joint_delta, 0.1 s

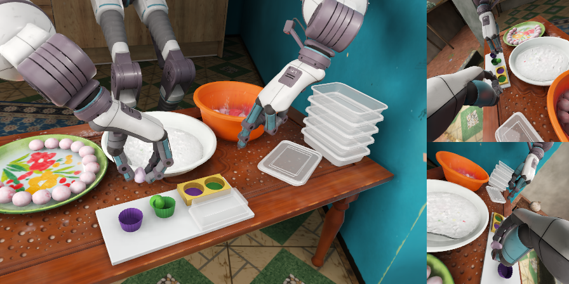R joints 74 44 -48 78 88 -63 -62, 765 -262 88, -1 0 -100, 26 96 0, 18, tips 21 38 152, 33 76 154, 9 76 154. L joints 98 27 -76 74 84 -64 -34, 796 38 138, -14 18 -97, -23 95 21, 0, tips 44 -96 117, 41 -136 149, 7 -50 81. Torso joints 267. Camera 1280 -424 504, -71 46 -53, 49 87 9

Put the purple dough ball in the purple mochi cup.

R508493509468471536565499t500501500i500500500m500500500 L500500500501500500500500t501500500i500500500m500500500
